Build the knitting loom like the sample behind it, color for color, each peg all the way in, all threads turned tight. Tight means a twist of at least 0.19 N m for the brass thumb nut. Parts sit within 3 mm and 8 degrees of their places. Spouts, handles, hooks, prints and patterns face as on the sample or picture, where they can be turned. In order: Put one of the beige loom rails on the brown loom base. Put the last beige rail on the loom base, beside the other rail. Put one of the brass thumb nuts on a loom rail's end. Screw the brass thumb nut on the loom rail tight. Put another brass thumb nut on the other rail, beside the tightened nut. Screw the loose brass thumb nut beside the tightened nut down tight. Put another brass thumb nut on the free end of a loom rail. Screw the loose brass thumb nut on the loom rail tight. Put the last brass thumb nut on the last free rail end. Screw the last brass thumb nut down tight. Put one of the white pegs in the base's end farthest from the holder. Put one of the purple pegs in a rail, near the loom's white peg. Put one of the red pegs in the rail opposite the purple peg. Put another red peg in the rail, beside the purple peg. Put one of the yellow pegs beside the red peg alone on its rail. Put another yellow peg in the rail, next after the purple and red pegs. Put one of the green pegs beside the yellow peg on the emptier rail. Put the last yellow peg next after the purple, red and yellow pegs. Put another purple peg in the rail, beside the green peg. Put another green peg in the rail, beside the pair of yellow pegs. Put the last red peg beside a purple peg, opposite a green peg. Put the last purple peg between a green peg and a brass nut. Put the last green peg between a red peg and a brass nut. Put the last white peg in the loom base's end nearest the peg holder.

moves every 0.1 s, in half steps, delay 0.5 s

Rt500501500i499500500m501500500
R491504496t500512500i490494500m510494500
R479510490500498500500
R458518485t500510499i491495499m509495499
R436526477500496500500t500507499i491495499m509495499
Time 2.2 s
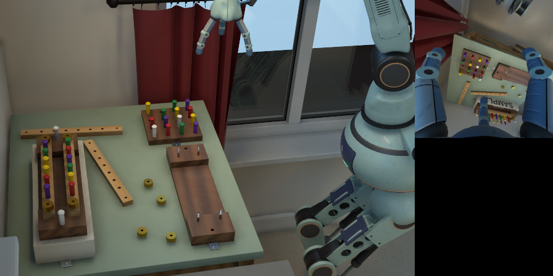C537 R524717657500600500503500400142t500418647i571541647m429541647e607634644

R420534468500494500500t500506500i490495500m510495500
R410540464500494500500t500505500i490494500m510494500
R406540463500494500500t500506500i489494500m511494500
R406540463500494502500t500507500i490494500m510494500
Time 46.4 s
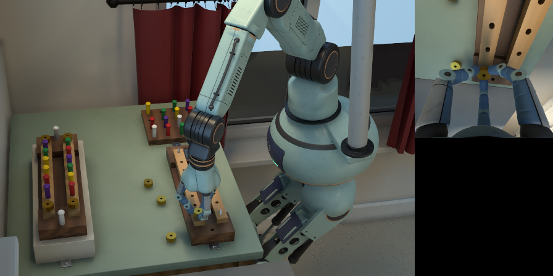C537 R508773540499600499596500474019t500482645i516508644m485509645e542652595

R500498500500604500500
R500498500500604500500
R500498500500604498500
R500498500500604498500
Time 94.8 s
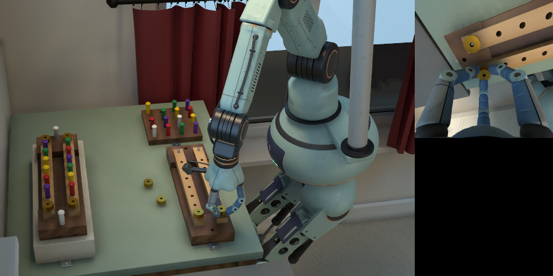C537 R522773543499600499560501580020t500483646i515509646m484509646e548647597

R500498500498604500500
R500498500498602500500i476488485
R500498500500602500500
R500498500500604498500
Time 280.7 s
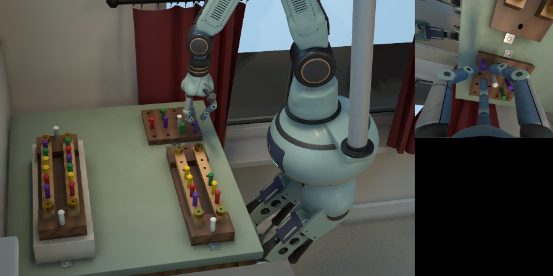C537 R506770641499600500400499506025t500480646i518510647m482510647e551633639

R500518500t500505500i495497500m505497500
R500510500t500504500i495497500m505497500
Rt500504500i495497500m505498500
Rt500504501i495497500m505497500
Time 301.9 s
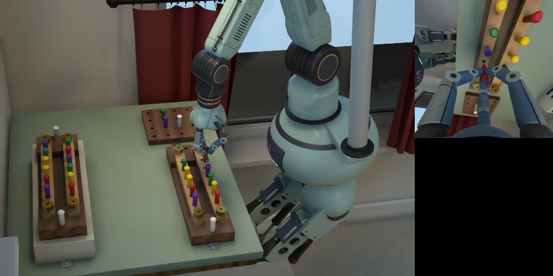C537 R513762589500600500400500507007t500490645i509505646m489506645e555633626

R500506500
hold
hold
hold
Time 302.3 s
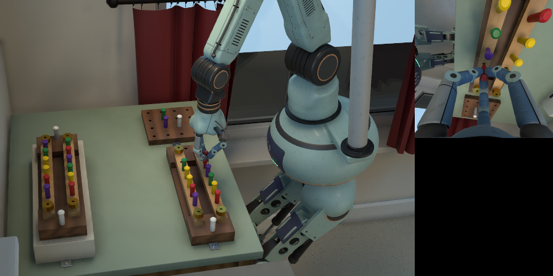C537 R513766589500600500400500507007t500490645i509505646m489506645e552634624

R500504500
R500508500
R500512500
R500512500
R500512500
R502514502
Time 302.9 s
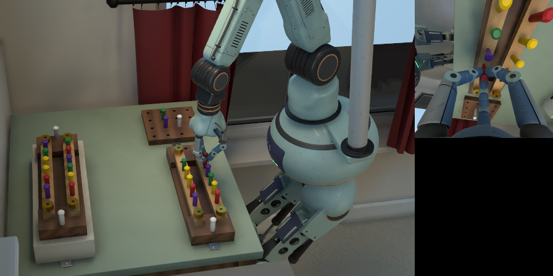C537 R513767589500600500400500507007t500490645i509505646m489506645e551635623

R502516502i486493492m515493491
R500518500
R500518500
R500516500
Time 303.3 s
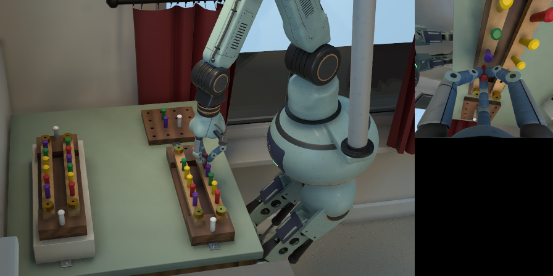C537 R513769589500600500400500507007t500490645i509505645m489506645e551636622

R500512500500498500500
Ri486492491m514492492
hold
hold
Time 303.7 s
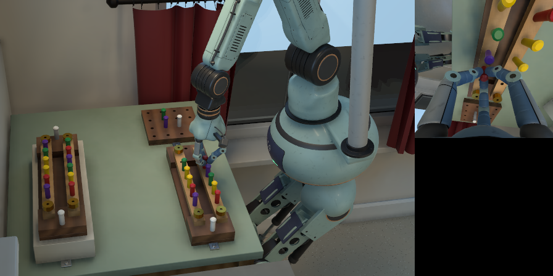C537 R513771589500600500400500507007t500490645i509505645m489506645e549636621

R500508502t500505497i493496496m507496496
R500504502t500501500i500500501m501500500
R500502500t500498500i501501500m498501500
R500500500t500496500i503502500m497502500
R500488500t500493500i506504500m495503500
R498470504t500493501i507504501m494504501
R491454518500492500500i505503501m497502501
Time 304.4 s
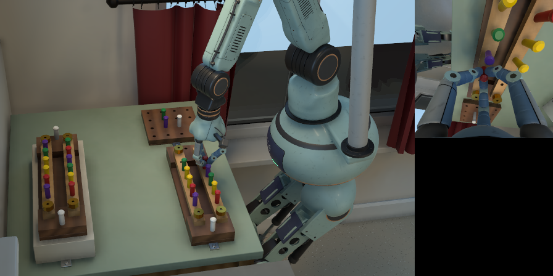C537 R513771589500600499400500506007t500489645i509505645m489506645e549637621

R481450539500482500500
R468470561500474500500m500500501
R459494577502466500500
R455508584502462500500t500499500
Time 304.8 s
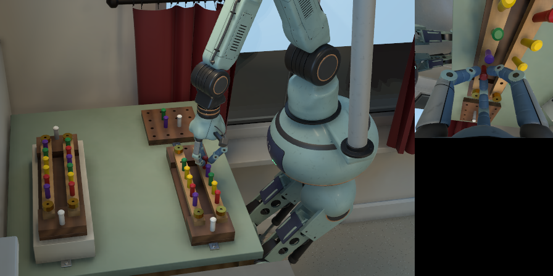C537 R513769589500600500400500506018t500483645i514508646m485509645e550636622

R455510586502462500500
R457510587502462502500
R457512587500462502500
R455512588500462500500
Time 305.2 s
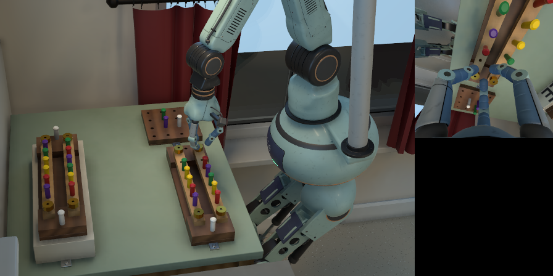C537 R509761597500600499400500495024t500480646i517510646m482510646e555632629

R455512586502462500500
R455512584502464502500
R459514581502464502500
R466514569502470502500
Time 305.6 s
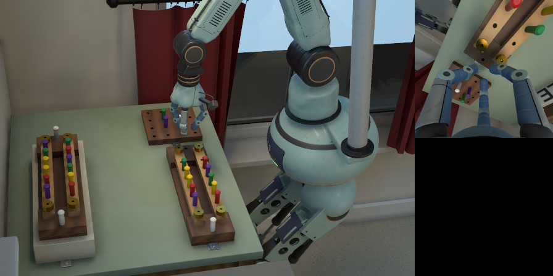C537 R498763618500600499407500464025t500479646i518510646m482510647e552633632

R472514553502476502500
R481514533502484500500
R491514518502492500500
R496512508
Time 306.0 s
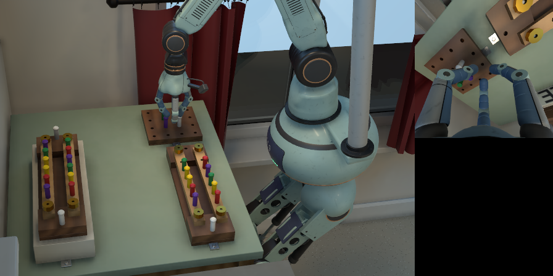C537 R490765634500600499418499442025t500479646i518510646m482510647e545636637

R498508502
hold
R502500500500498500500
hold
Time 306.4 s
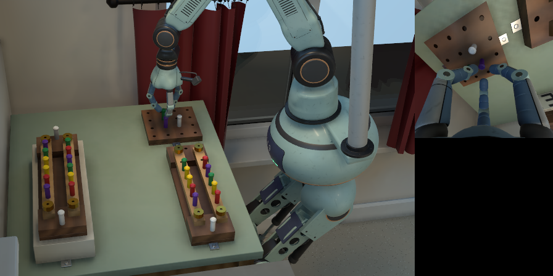C537 R484768646500600500431500428025t500479646i518510646m482510647e539639641

R500500500
R500502500
R500510500500502500500
R502520500
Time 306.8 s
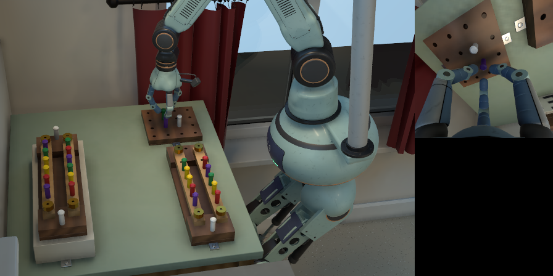C537 R483770647500600500431500428025t500479646i518510646m482510647e537640641

R502526500
R502528500t500504500i496498500m504498500
R502524500
R500520500t500504500i496498500m504498500
Rt500504500i496497500m504497500
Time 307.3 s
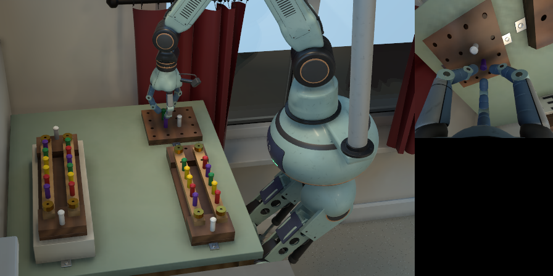C537 R483771647500600500431500427025t500479646i518510646m482510647e537640641

Rt500504500i496497500m504497500
R500500500t500504500i496497500m505497500
Rt500504500i495498500m505498500
Rt500502499i497498498m503498498
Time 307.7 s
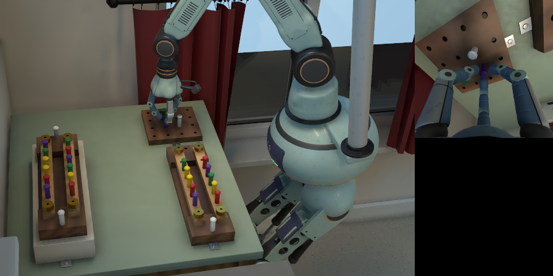C537 R484776647500600500431500427020t500482646i515509647m485509647e533643641

Rt500506496i491495494m509495494
Rt500511494i485492490m515492490
Rt500512494i484491490m516491490
R500498500
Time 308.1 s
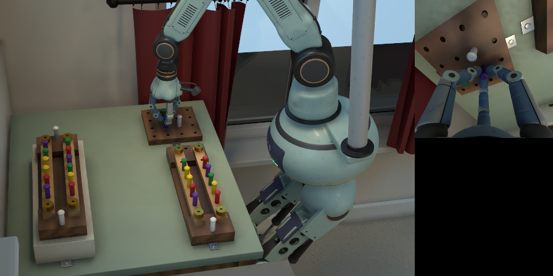C537 R484777647500600500431500427011t500486647i511506647m488506647e532643641

R500486500
R500472498500502500500
R504452488500506500500
R507442472500512500500
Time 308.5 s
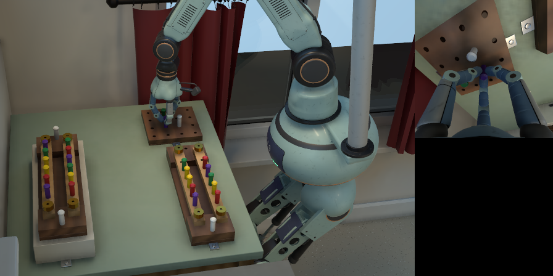C537 R484778647500600500431500427008t500488646i510505646m490505646e532643641

R514454447500522500500
R518472427500532500500
R519482419500536500500
R521484417498536498500
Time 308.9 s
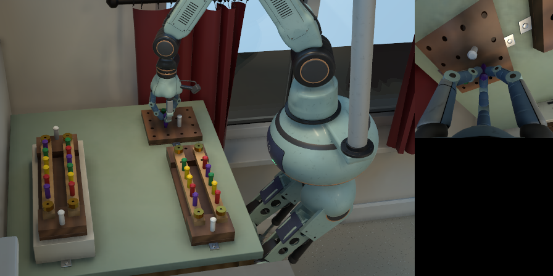C537 R484774647500600500431500428007t500488646i510505646m490505646e534642641

R521486419498534498500
R519488419498534500500
R519488417498536500500
R521488419500536500500
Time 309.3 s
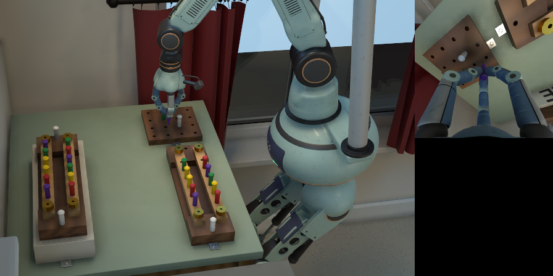C537 R486765636499600500420499440007t500488646i510505646m490505646e543637637

R519488423500534500500
R518492427498532500500
R514498442498528500500
R511504458498520498500
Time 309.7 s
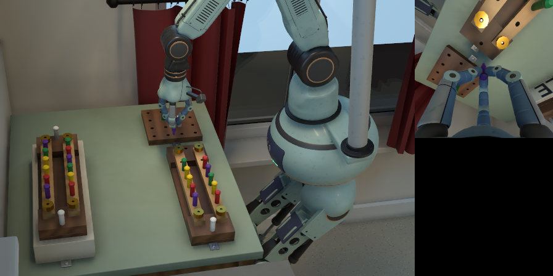C537 R491762618499600500407499463007t500488646i510505646m490505646e548635633

R507510474498512498500
R504512486
R502510494
R500508500
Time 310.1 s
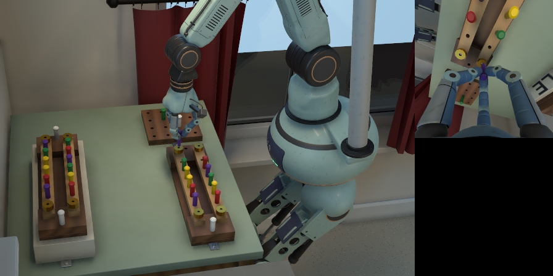C537 R495759602499600501401499487007t500488646i510505646m490505646e550635628

hold
R500500500
hold
hold
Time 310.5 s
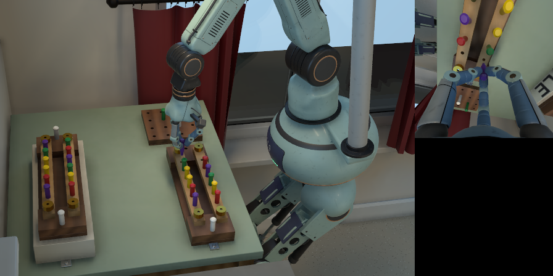C537 R497761595500600500400500498007t500488646i510505646m490505646e548636626

R500510500
R500520502
R498522502
R498518500
R500514500
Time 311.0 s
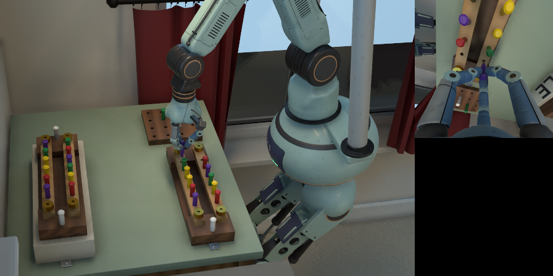C537 R497762595500600500400500497007t500488646i510505646m490505646e548636625

R502510500
R500506500
hold
hold
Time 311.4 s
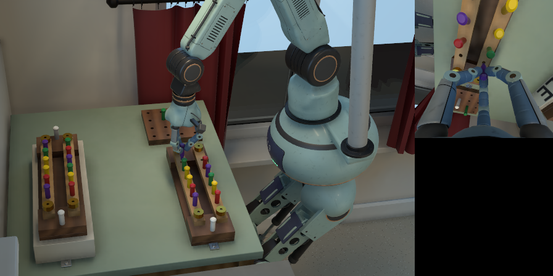C537 R497765595500600500400500497007t500488646i510505646m490505646e546637624

hold
R500504500
R500506500
R500510500
